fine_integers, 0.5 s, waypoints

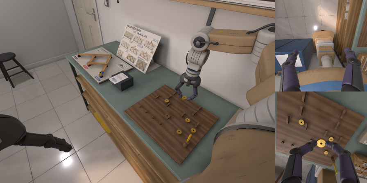R 308 -568 139, 0 0 -100, -94 -35 0, 20, tips 0 -18 146, 0 18 146. L 284 48 350, -1 0 -100, 0 -100 0, 126, tips 0 75 146, 0 -74 147. Base. Head -40 42. Camera 80 -58 636, 57 -48 -67, -64 -77 0
30792,-56789,13910,-25726,17937,13,1972,0,-1814,14563,0,1819,14623,28360,4759,34989,-31376,-33,142,12610,0,7455,14602,0,-7401,14657,0,0,0,-6995,7348

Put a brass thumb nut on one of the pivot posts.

31030,-60101,13951,-30032,9116,-95,494,0,-856,14189,0,279,14032,28353,4807,35006,-31380,-34,151,12610,0,7456,14602,0,-7401,14657,-2,-2,0,-6982,7349
